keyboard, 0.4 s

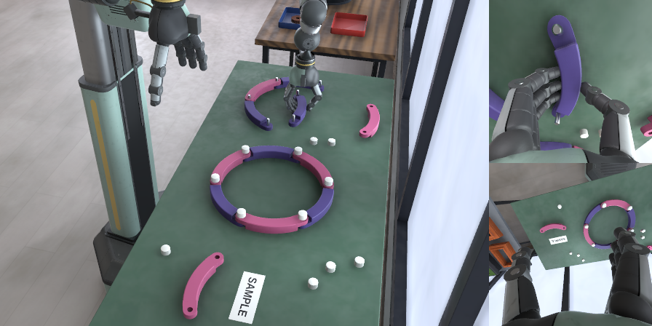R -129 496 878, 0 100 0, 38 0 92, 126, tips 0 -75 145, 23 74 147, 0 74 147, -23 74 147. L 189 910 1435, 1 100 -1, 99 -1 -16, 27, tips 0 23 144, 23 -23 146, 0 -22 146, -23 -23 146. Base. Camera 934, 0 62 78, 100 -1 0

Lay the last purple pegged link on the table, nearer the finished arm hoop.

L> r4 x17 thumb 0 -2 0 index 0 2 -1 middle 0 1 0 ring 0 2 -1
